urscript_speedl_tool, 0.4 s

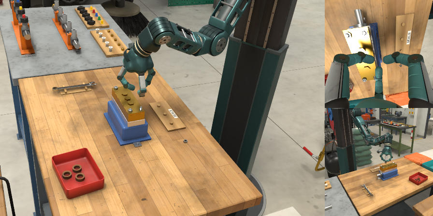R -21 669 1101, 6 100 7, 97 -4 -23, 24, tips 0 -21 136, 17 10 136, -18 10 137. Base. Camera 807, 5 55 83, 100 -9 0

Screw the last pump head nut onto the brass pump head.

speedl(in_tool([-0.057, 0.218, 0.077, 0.04, -0.09, 0.21]), a=5)
rq_move(213)
set_thumb([0.000, 0.000, 0.000])
set_index([0.000, 0.000, 0.000])
set_middle([0.000, 0.000, 0.000])
set_base([0.000, 0.000, 0.000])
